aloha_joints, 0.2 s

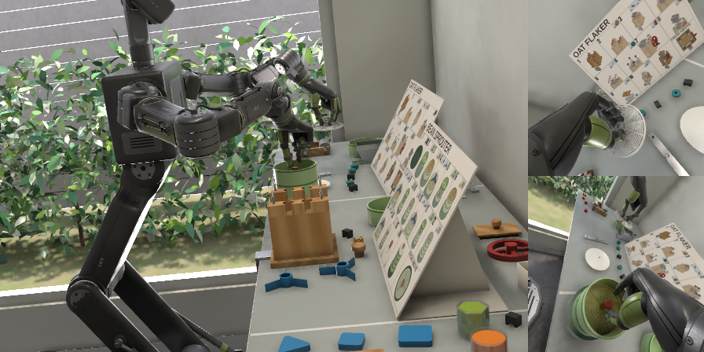R joints 78 57 -77 122 83 -59 5, 412 -122 143, 0 0 -100, 50 87 0, 17, tips 15 25 125, 15 69 125, 6 43 74, -10 41 66, -21 40 59. L joints 68 54 -58 114 55 -84 49, 510 226 170, -1 0 -100, -100 6 1, 10, tips 14 -33 124, 24 -58 126, 6 -58 125, -10 -43 56, -22 -41 51. Torso joints 447. Base. Camera 487 -1898 583, -9 96 -26, 99 6 -13
[1.186, 0.941, -1.013, 1.986, 0.964, -1.462, 0.848, 0.11, 0.014, -0.033, 0.124, 0.024, -0.058, 0.126, 0.006, -0.058, 0.125, -0.010, -0.043, 0.056, -0.022, -0.041, 0.051, 1.365, 0.998, -1.349, 2.133, 1.454, -1.022, 0.081, 0.17, 0.015, 0.025, 0.125, 0.015, 0.069, 0.125, 0.006, 0.043, 0.074, -0.010, 0.041, 0.066, -0.021, 0.040, 0.059, 0.447, 0.000, 0.000, 0.000]

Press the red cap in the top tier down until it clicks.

[1.241, 0.832, -1.062, 2.041, 0.946, -1.547, 0.955, 0.00, 0.017, -0.044, 0.121, 0.022, -0.051, 0.123, 0.006, -0.052, 0.122, -0.010, -0.042, 0.056, -0.021, -0.041, 0.051, 1.373, 1.000, -1.360, 2.134, 1.456, -1.016, 0.082, 0.17, 0.015, 0.024, 0.125, 0.015, 0.069, 0.125, 0.006, 0.044, 0.074, -0.010, 0.041, 0.066, -0.022, 0.040, 0.059, 0.448, 0.000, 0.000, 0.000]
